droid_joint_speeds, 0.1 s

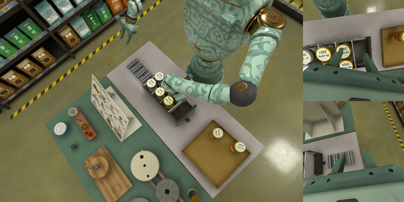R joints 34 86 -60 132 44 -58 -96, 410 -367 216, 64 1 -77, 1 -100 0, 50. L joints 99 28 -115 99 129 -91 72, 402 142 211, -23 7 -97, 35 94 -1, 61. Torso joints 430. Base. Camera 656 395 1173, -11 -33 -94, -76 64 -13

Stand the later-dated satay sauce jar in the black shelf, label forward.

[0.00, 0.00, 0.00, 0.01, 0.00, -0.01, 0.01, 0.55, -0.12, 0.29, -0.08, -0.05, -0.06, -0.34, -0.77, 0.45, 0.000, 0.000, 0.000, 0.00]
